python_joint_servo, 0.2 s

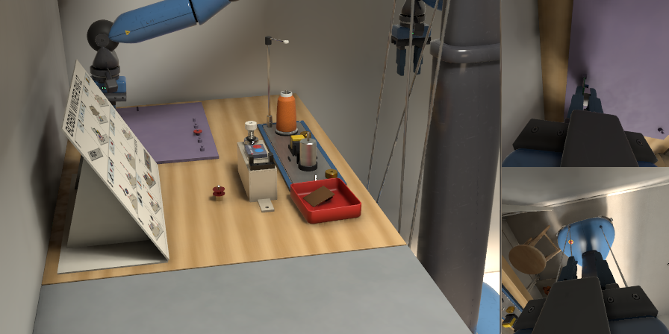R joints -47 -18 121 0 -103 52, 243 -38 917, 0 0 -100, -8 -100 0, 36. L joints 81 42 34 0 -72 -87, 175 790 873, 1 7 -100, -11 -99 -7, 12. Torso joints 795. Base. Camera -1480 857 1480, 88 -23 -41, -26 -97 -3
right.servo_j([-0.829, -0.314, 2.119, 0.001, -1.805, 0.907])
right.gripper.move(0.036)
left.servo_j([1.407, 0.728, 0.589, -0.001, -1.248, -1.514])
left.gripper.move(0.012)
torso.move(0.795)
base.move(0.000, 0.000, 0.000)

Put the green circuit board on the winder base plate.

right.servo_j([-0.829, -0.315, 2.104, 0.001, -1.789, 0.908])
left.servo_j([1.407, 0.740, 0.551, -0.001, -1.221, -1.515])
left.gripper.move(0.009)
torso.move(0.818)
